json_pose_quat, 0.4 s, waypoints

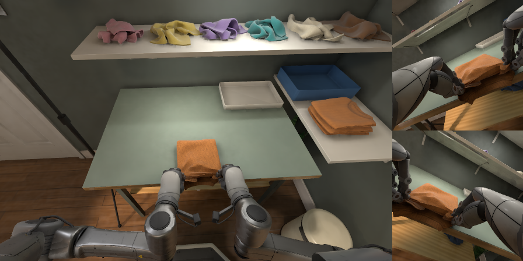R 408 -115 837, 45 15 -88, 89 -8 44, 0, tips 17 42 136, 26 55 136, 7 55 136, -11 51 131. L 406 35 836, 45 -16 -88, -89 -7 -44, 0, tips 17 -42 136, 25 -54 136, 7 -56 137, -11 -51 131. Base. Camera 130 -5 1444, 65 -4 -76, -6 -100 0
{"right": {"position": [0.408, -0.115, 0.837], "rotation": [0.103, 0.701, 0.670, 0.222], "gripper": 0.000, "thumb": [0.017, 0.042, 0.136], "index": [0.026, 0.055, 0.136], "middle": [0.007, 0.055, 0.136], "ring": [-0.011, 0.051, 0.131]}, "left": {"position": [0.406, 0.035, 0.836], "rotation": [0.103, -0.696, 0.675, -0.223], "gripper": 0.000, "thumb": [0.017, -0.042, 0.136], "index": [0.025, -0.054, 0.136], "middle": [0.007, -0.056, 0.137], "ring": [-0.011, -0.051, 0.131]}, "base": [0.000, 0.000, 0.000]}

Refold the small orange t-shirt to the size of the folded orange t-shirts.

{"right": {"position": [0.401, -0.115, 0.841], "gripper": 0.026, "thumb": [0.015, 0.029, 0.134], "index": [0.024, 0.072, 0.136], "middle": [0.007, 0.072, 0.136], "ring": [-0.011, 0.072, 0.131]}, "left": {"position": [0.399, 0.036, 0.840], "gripper": 0.026, "thumb": [0.015, -0.030, 0.134], "index": [0.025, -0.071, 0.136], "middle": [0.006, -0.071, 0.136], "ring": [-0.011, -0.072, 0.132]}}
